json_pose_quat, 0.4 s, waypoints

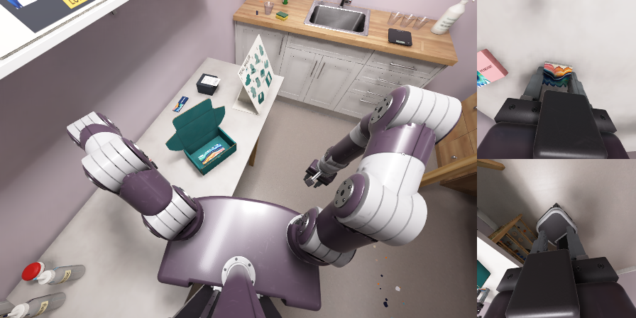R 312 -273 139, 0 0 -100, -54 -84 0, 40. L 267 490 13, 0 -1 -100, -67 -74 1, 49. Base. Camera 5 10 846, 46 7 -88, 14 -99 0
{"right": {"position": [0.312, -0.273, 0.139], "rotation": [0.001, 0.960, -0.281, 0.002], "gripper": 0.040}, "left": {"position": [0.267, 0.490, 0.013], "rotation": [0.005, 0.933, -0.360, 0.003], "gripper": 0.049}, "base": [0.000, 0.000, 0.000]}

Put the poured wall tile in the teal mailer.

{"right": {"position": [0.313, -0.273, 0.139]}, "left": {"position": [0.256, 0.477, 0.078], "gripper": 0.039}}
